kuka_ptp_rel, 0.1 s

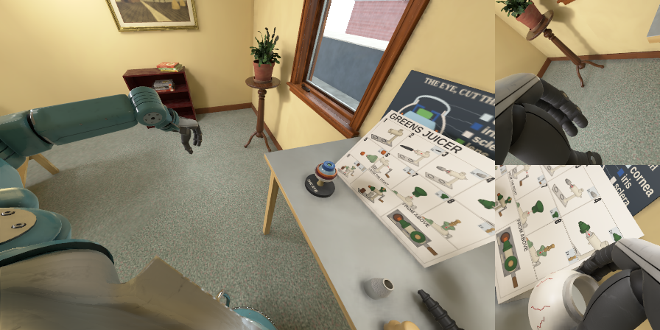R joints 22 75 -5 124 59 -80 41, 444 -398 201, 0 0 -100, 99 -13 0, 74, tips 15 3 125, 21 92 125, 4 92 125. L joints 61 87 -58 117 60 -62 48, 460 432 172, 0 1 -100, -98 -19 0, 32, tips 15 -23 125, 21 -70 125, 4 -70 125. Torso joints 344. Base. Camera 128 38 543, 63 33 -70, 46 -89 0

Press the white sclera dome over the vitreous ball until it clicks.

R: PTP_REL {A1 6.35, A2 -4.23, A3 -4.46, A4 0.08, A5 -1.09, A6 -3.51, A7 -0.93}
R: GRIP(58.8)
